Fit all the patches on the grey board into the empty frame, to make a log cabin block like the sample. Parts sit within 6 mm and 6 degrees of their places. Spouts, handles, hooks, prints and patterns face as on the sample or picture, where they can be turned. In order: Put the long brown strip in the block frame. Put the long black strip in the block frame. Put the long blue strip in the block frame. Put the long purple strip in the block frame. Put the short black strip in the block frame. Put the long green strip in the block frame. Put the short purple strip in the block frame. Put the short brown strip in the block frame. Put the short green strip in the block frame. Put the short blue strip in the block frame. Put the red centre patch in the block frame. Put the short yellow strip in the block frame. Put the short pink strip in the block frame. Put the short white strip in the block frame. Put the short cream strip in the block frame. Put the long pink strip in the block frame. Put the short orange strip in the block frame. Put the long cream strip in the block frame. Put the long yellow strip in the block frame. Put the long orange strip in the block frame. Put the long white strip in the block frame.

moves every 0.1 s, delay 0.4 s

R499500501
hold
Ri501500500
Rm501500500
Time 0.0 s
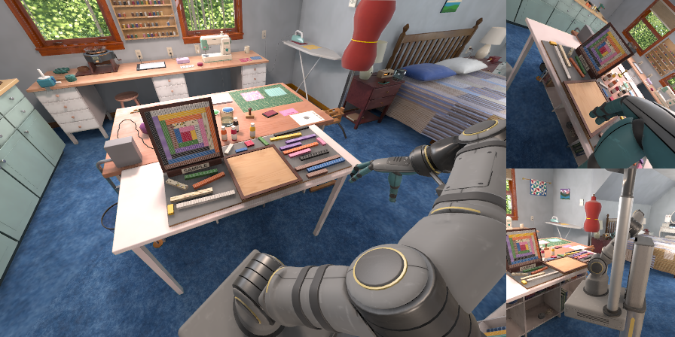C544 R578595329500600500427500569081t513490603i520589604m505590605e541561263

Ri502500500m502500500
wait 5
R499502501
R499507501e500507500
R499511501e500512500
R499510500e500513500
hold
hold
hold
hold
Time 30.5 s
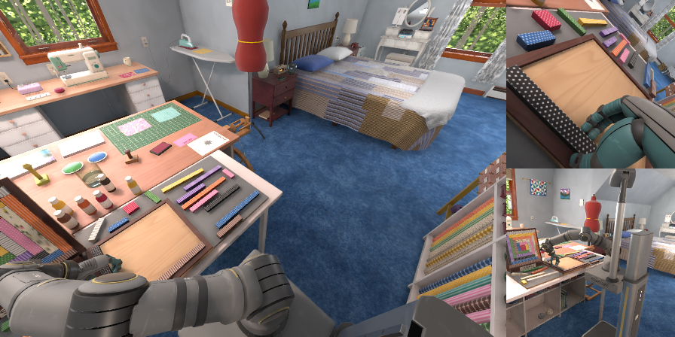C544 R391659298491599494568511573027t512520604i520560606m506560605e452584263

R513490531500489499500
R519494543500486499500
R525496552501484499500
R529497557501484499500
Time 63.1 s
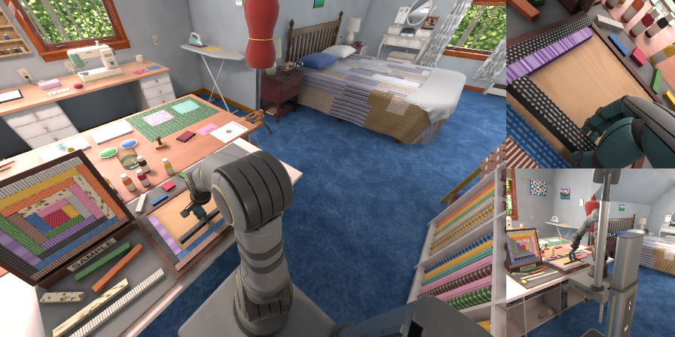C544 R458653341529592473433540563018t512523604i520553605m505553605e501550291

hold
hold
R501499501
hold
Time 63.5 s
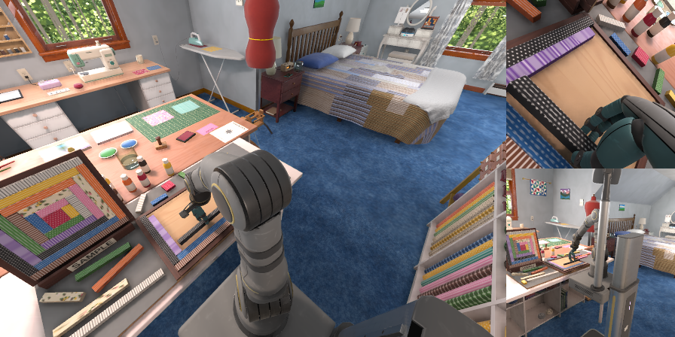C544 R458653341529592473433540562018t512523604i520553605m505553605e501551291

hold
R500500501
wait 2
R500509502499501501500
R501518503499502501500
R502518501499502501500
R503512497
R501505492500501500500
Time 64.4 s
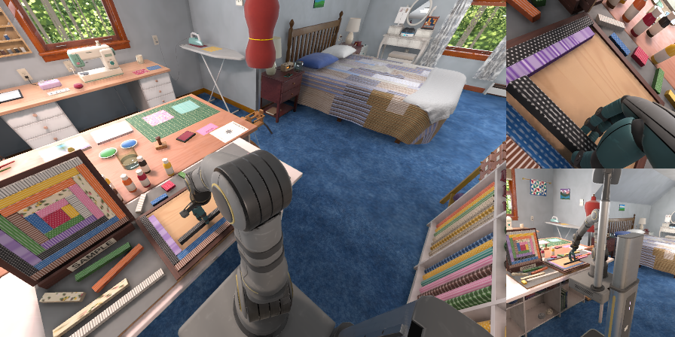C544 R458653341529592473433540562018t512523604i520553605m505553605e501551292

R499502491
R498500494
R499500497
hold
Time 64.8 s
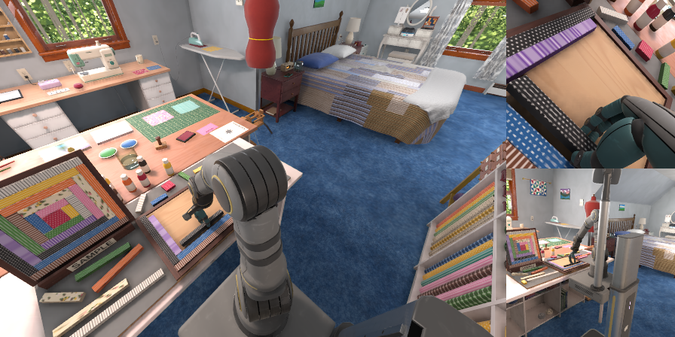C544 R459659340528592471434540563018t512523604i520553605m505553605e500551295

hold
hold
R500500501t500506498i500497499m500498499
Rt499500500i500499500m500499500
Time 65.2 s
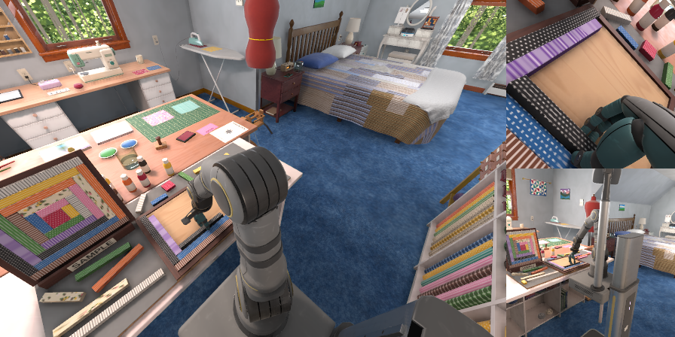C544 R458659338528592471434540564018t512523604i520553605m505554605e500551294

Rt500499500i500501500m500501500
Rt500499500i500502500m500502500
Rt500498500i500503500m500503500
Rt500497500i500503500m500503500
Rt500497500i500505500m500503500
hold
Ri500505500m500502500
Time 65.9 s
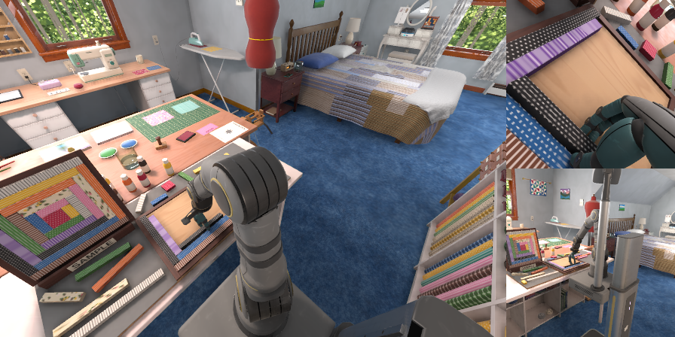C544 R458659338528592471434540564022t512520605i520555605m505556605e500551294

Rt501500500m500502500
R500495500
R500485500
R496479499501500501500m500501500
R489480497502500502500t500501500i500500501
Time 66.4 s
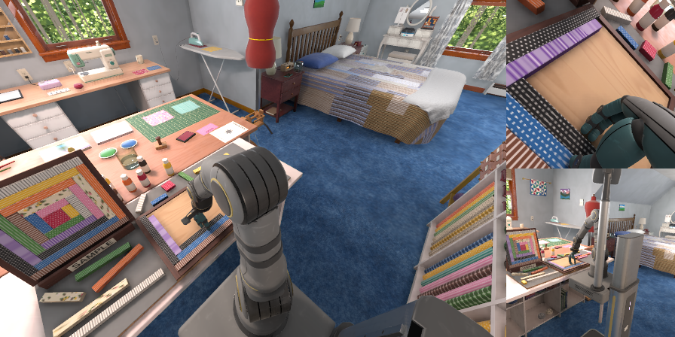C544 R458659338527592471434540564027t512518605i520558605m505558605e500551294

R478486492503500503500i500499500
R466491487504500504500
R456494483505500505500
R448495481505500505500
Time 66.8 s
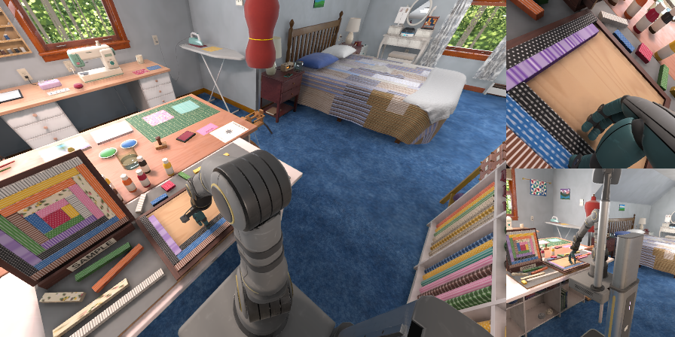C544 R457654338527592472434539564030t513518604i520561605m505560605e501550289

R444495479505500506500
R442496478506500506500
R442497478506500506500
R442499478506500506500
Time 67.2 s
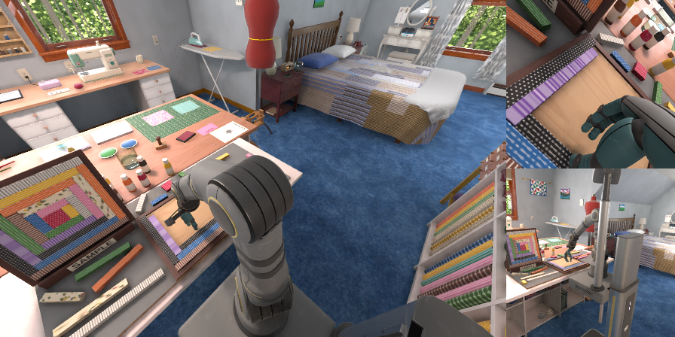C544 R445651333522595477432532566028t513519605i520560605m505560605e500550288

R442500478505501506500
R442501478506501506500e470512512
R443502478506501506500
R443503479506500507500
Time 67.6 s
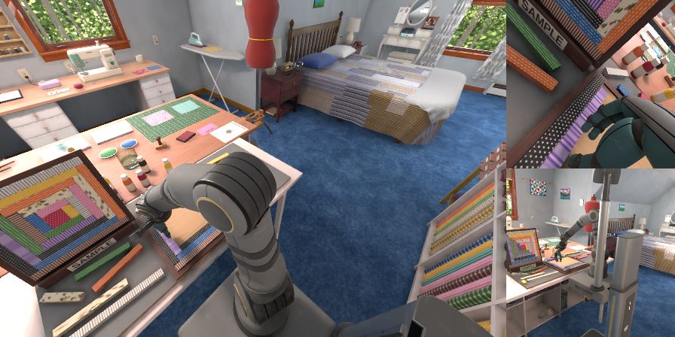C544 R423650325516597484430523568028t513519605i520560605m505560605e493552292

R445504479506500507500
R449504481506500506500
R457507484505501506500
R468512489504501505500
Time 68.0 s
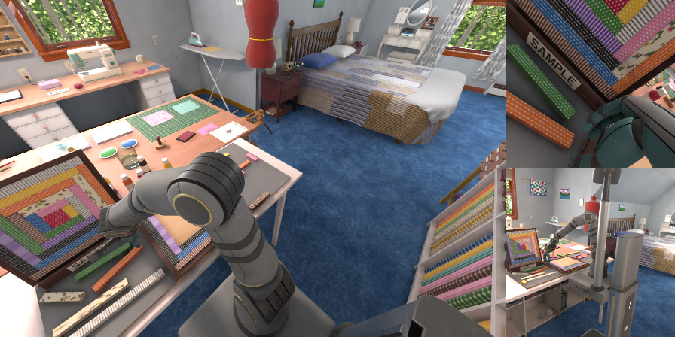C544 R402650317509599491429513570028t513519605i520560605m505560605e481557295

R480513493503500504500
R491509497
hold
hold
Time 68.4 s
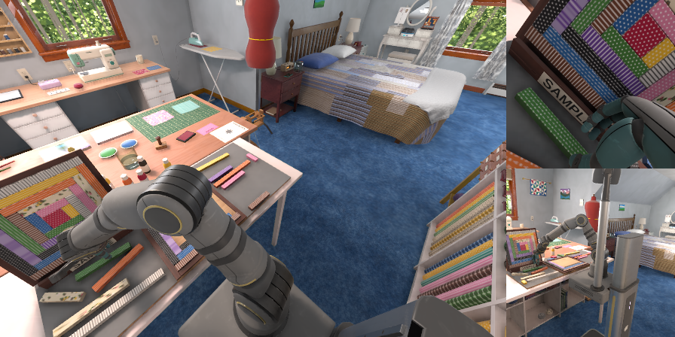C544 R384652310502600498429503570028t513519605i520560605m505560605e469564294

hold
R501499501
hold
R501499501
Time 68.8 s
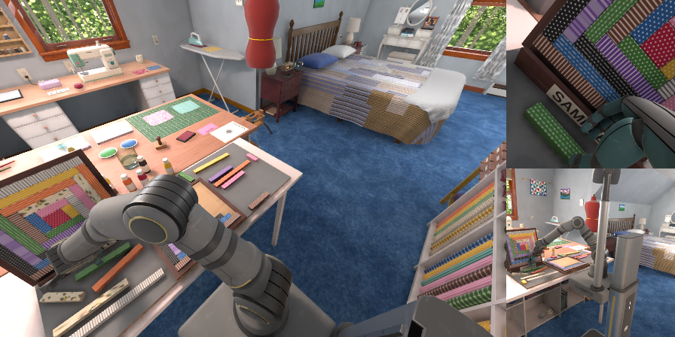C544 R380656309500600500429500570028t513519605i520560605m505560605e467565293

R501499501
hold
R501499501
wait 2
R500505501500503500500
R500511501500505500500
R500515501500505500500
R500514500
R500511500
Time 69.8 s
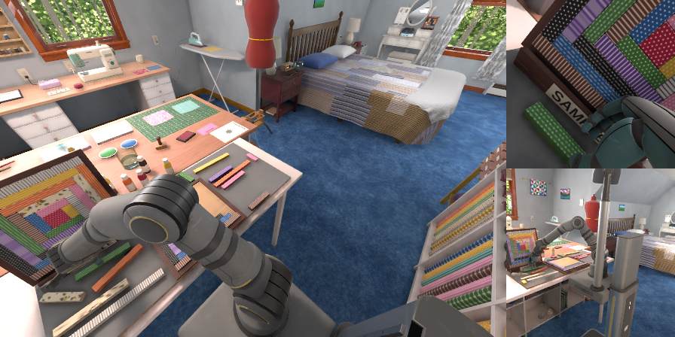C544 R380655309500600500429500570028t513519605i520560605m505560605e467565293

R501507501
R501504501
hold
hold
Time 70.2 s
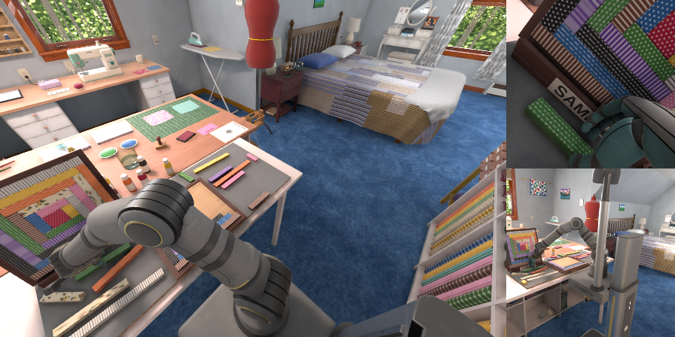C544 R380660309500600500433500574028t513519605i520560605m505560605e464568293

hold
hold
hold
R500500501
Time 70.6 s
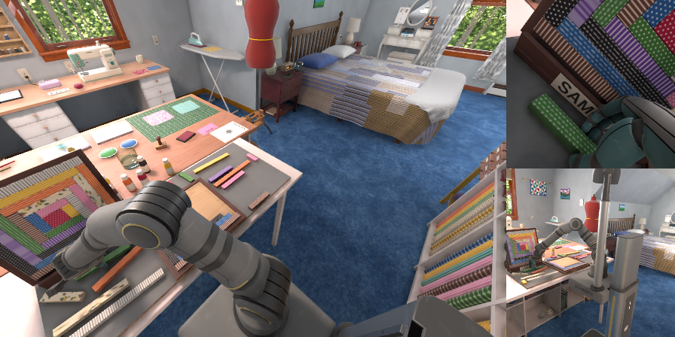C544 R380662309500600500433500574028t513519605i520560605m505559605e463568293

R500501500m500501501
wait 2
R500499501
hold
Rm500500499
R500500501t500505500i500496500m500494499
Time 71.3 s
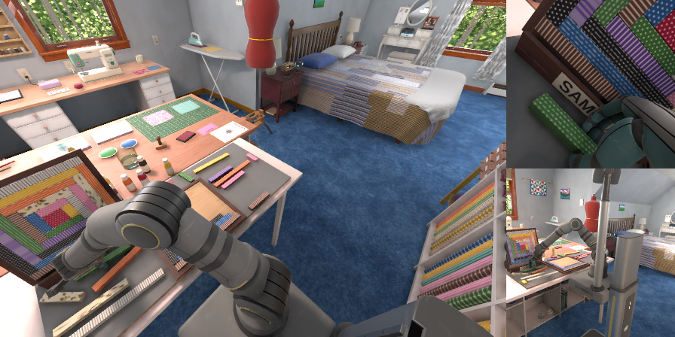C544 R380662309500600500433500574029t513519605i520560605m505560606e463568292

hold
R500501501t500505500i500496500m500495500
Rt500504500i500496500m500496500
Rt500502499i500499500m500499499
Rt501507498i500498499m500498499
R501494500t501511497i499497499m500496498
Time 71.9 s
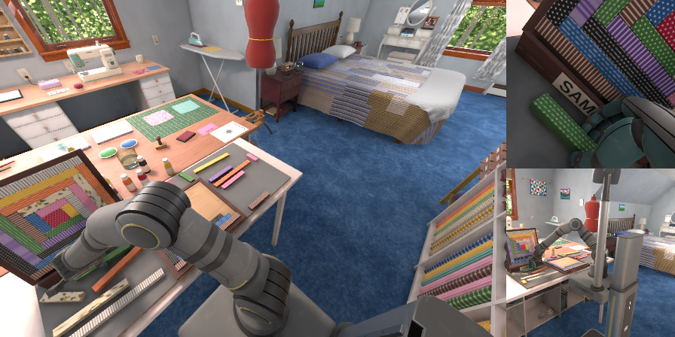C544 R380662309500600500433500574020t513523605i520556605m505555605e463568293

R501483500
R502474502500502499500i499495499m500494498
R505471504499506499500
R510476508497512498500
R515485511496516497500
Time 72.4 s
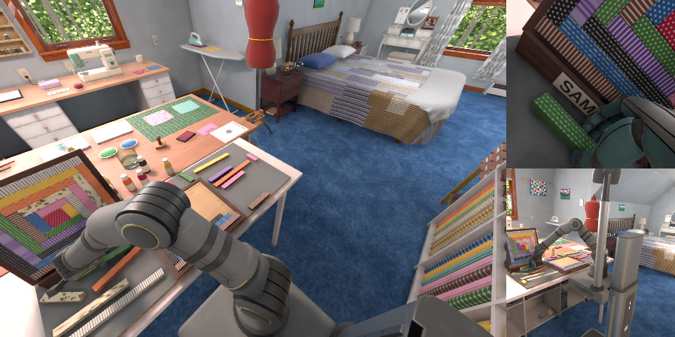C544 R380661309500600500432500574018t513524604i520555605m505555605e464567293

R519493514495519497500
R522496516495521497500
R524496517495521497500
R525496518495521497500
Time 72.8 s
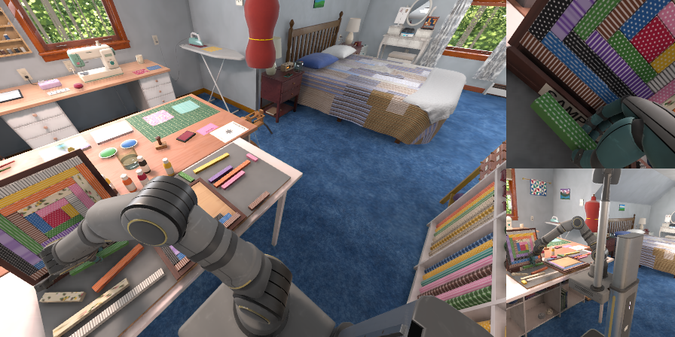C544 R382652310501600498440502580018t513524604i519555605m506555605e468564293

R525497519495521498500
R525498518494522498500
R525499518494522499500
R526499518494521499500
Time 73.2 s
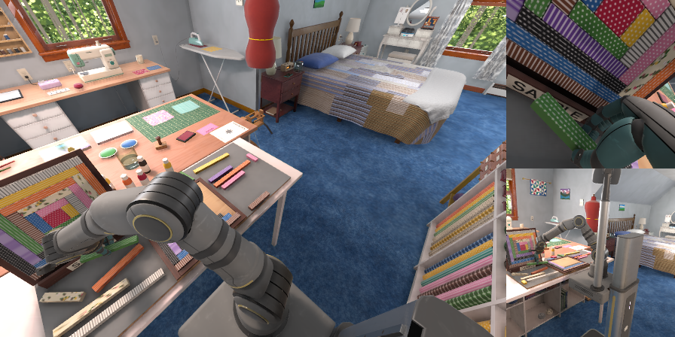C544 R390651316504600491462510592018t513524604i519555605m506555605e470563294

R526499518494521500500
R526499518494521500500
R525500518494521500500
R525501518494521500500
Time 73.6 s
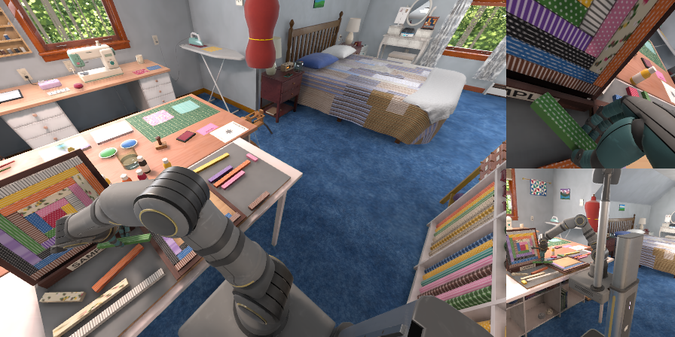C544 R399650322502599483489517598018t513524604i519555605m506555605e473561295

R526502518494521501500
R526502517495521501500
R526502517495521502500e511497508
R526502517495521502500
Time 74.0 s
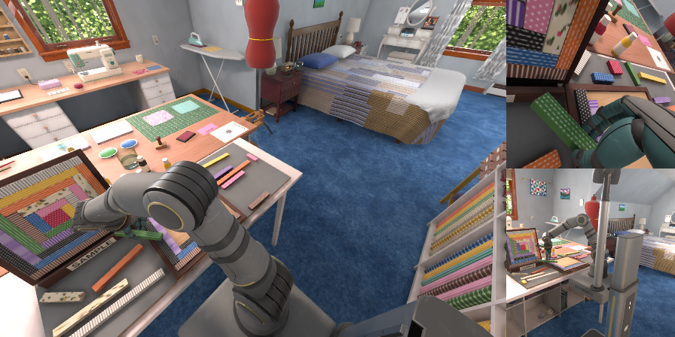C544 R408650328496597476515525596018t513524604i519555605m506555605e476560297

R525503517495521502500
R524503516495521502500
R520504513495519503500
R515506510496516503500
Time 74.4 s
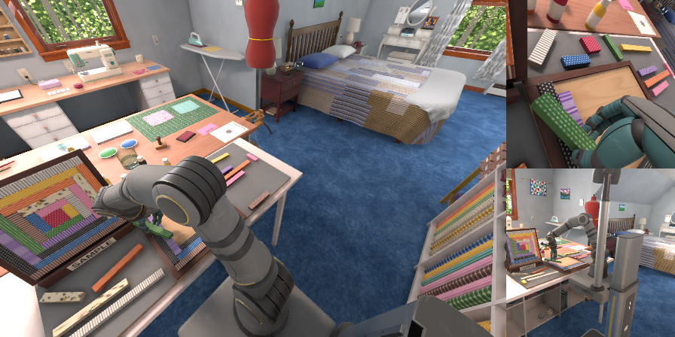C544 R417651334487595472539531587018t513524604i519555605m506555605e480559299

R510506506498511502500
hold
hold
R500500501
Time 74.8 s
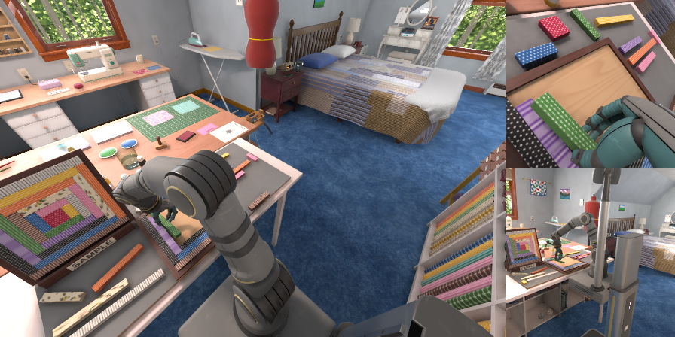C544 R425652339476592470558538572018t513524604i519555605m506555605e482558300

hold
hold
R500508500500499501500
R500516499500498502500
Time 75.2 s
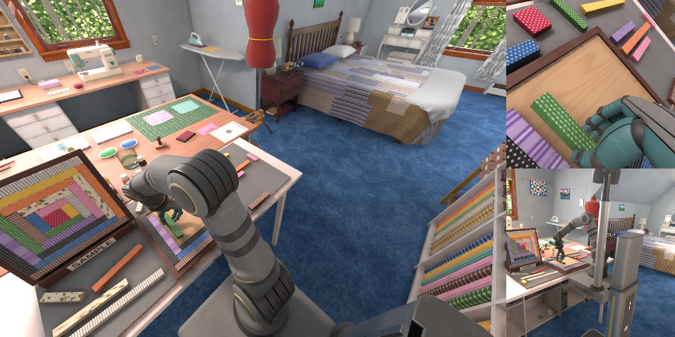C544 R427653340473592471563540567018t513524604i519555605m506555605e482558301

R499517497
R498511495t499509498i500496499
R500505493
R503502492
R503501494
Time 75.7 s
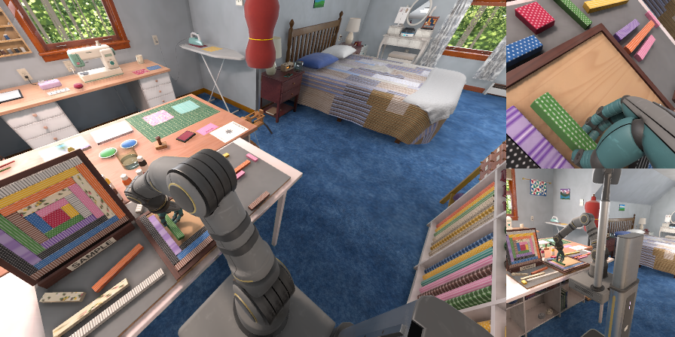C544 R426658340472591471561541568018t513524604i519555605m506555605e481559302

hold
R500500499
hold
hold
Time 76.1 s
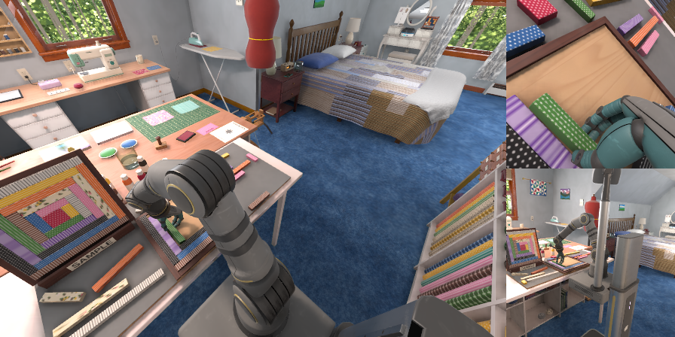C544 R427659337472591471561541568018t512524604i520555605m506555605e481559301

hold
Rt501507498i500497499m499496499
Rt500502500i500499500m500499500
Rt500499500i500501500m500501500
Rt500499500i500501500
Rt500498500i500502500m500502500
Rt500498500i500503500m500503500
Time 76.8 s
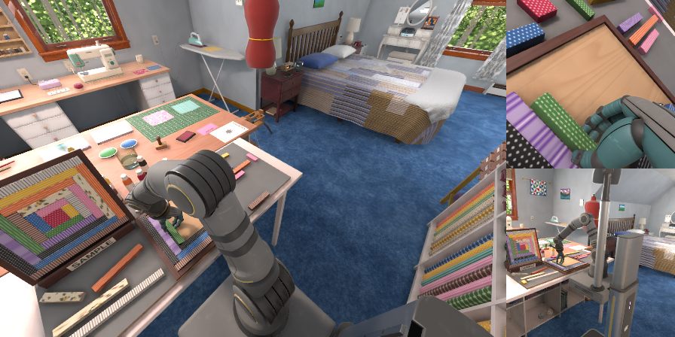C544 R427659337472591471561541568019t513524605i520555605m505555605e481559301

Rt500497500i500504500m500503500
Ri500504500
Ri500504500
Ri500504501
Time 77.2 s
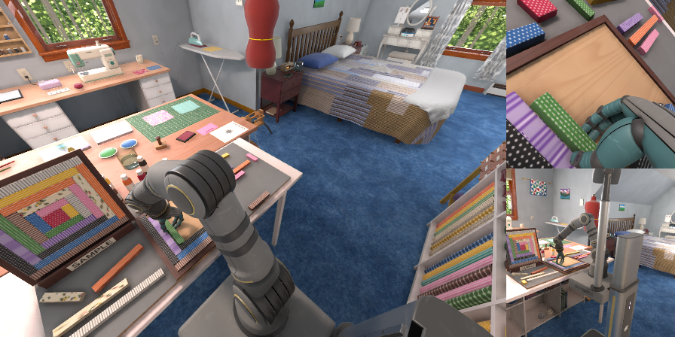C544 R427659337472591471561541568023t512521605i520556605m506557605e481559301

R501499501
R501490501i500504501
R501481501500499500500
R502478505501495499500i501500500
R505483511502491498500i500498500
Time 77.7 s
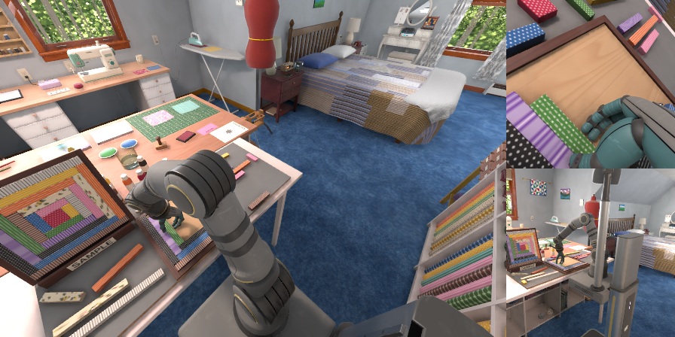C544 R427659337472591471561541568027t512519605i520559605m506559605e481559301

R508490520503485497500
R512494527504482497500m500501500
R515496533505479497500
R517496536505478498500
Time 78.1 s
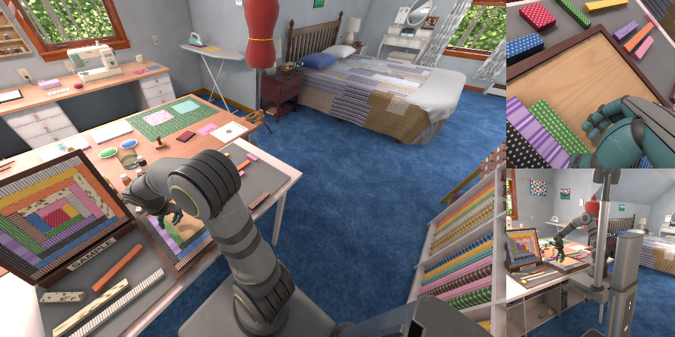C544 R428653338474592470558539572028t512519605i520561606m506559605e484557299

R518496538505478498500
R519496539505478498500
R519497539506478498500
R519498538506478498500
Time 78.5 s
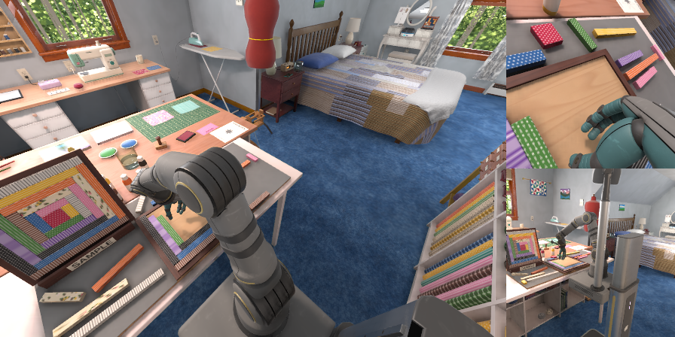C544 R433651349485594470539533586028t512519605i520560606m506560605e486556300

R519498538506478499500
R519498538506478500500
R519499538506478500500
R519500538507478500500
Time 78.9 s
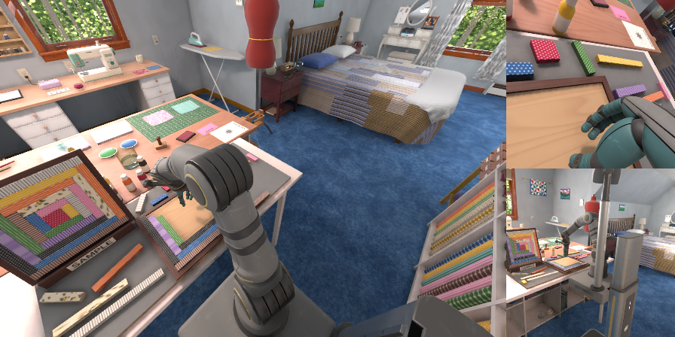C544 R440650363495596474514526595028t512519605i520560606m506560605e489557303

R519501538507478501500
R519501538506478501500
R519502538505478502500
R520503538505478502500e529513527
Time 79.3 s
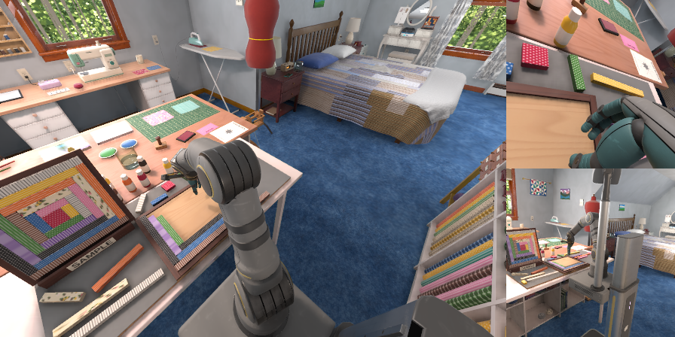C544 R447649377502598481487519597028t512519605i520560606m506560605e493558308

R520503538506478503500e534517529
R520503537506478503500e538522529
R518503535506478503500e539526528
R517504531505479503500
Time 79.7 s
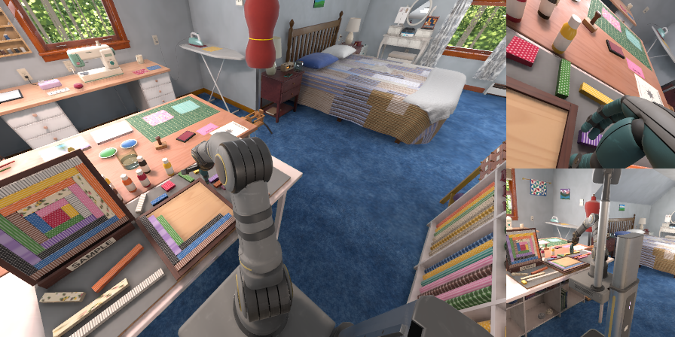C544 R454650391504599489460512591028t512519605i520560606m506560605e500561316

R514509525504482503500
R510514518503486503500
R505512510502491502500
hold
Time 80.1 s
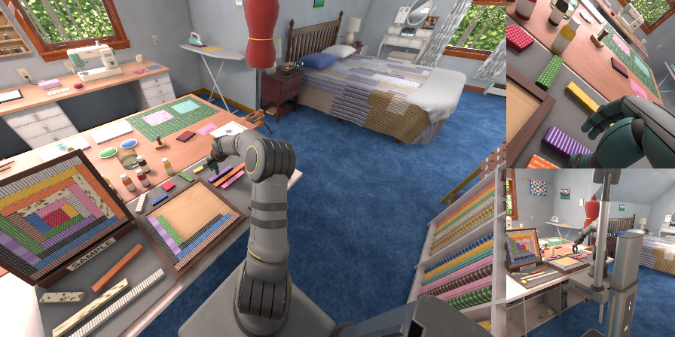C544 R460652404503600497437504577028t512519605i520560606m506560605e514570326

hold
hold
hold
hold
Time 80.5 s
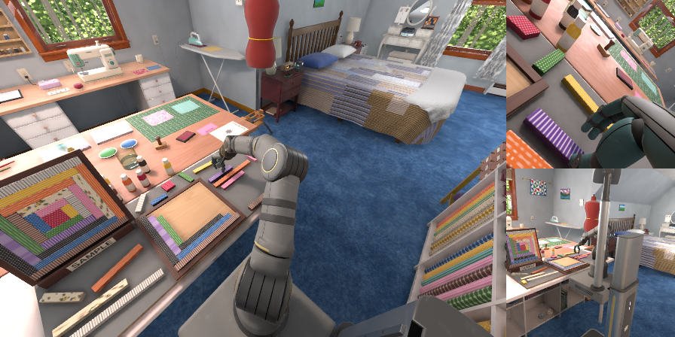C544 R463655409500600500427500568028t512519605i520560606m506560605e520577331

R499500499
R498500499
hold
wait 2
R500506500
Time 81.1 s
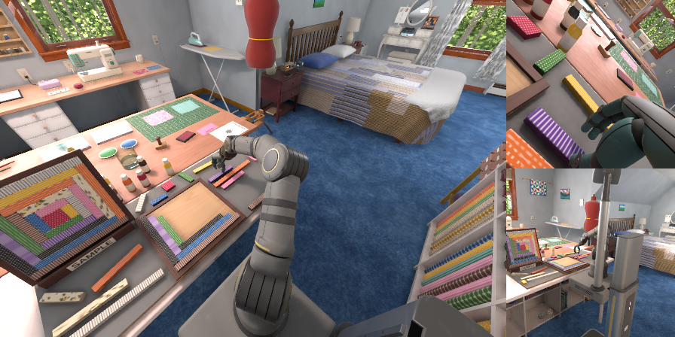C544 R463655409500600500427500568028t512519605i520560606m506560605e520577331

R500513501
R500517501
R500515501
R500510500
hold
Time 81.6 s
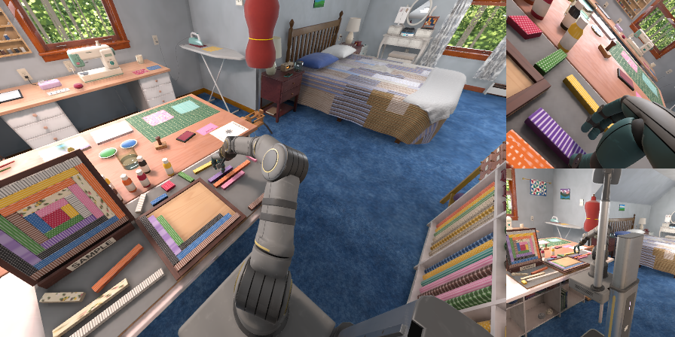C544 R463658409500600500427501568028t512519605i520560606m506560605e520578332

R497500502
R495499504
hold
R499500501
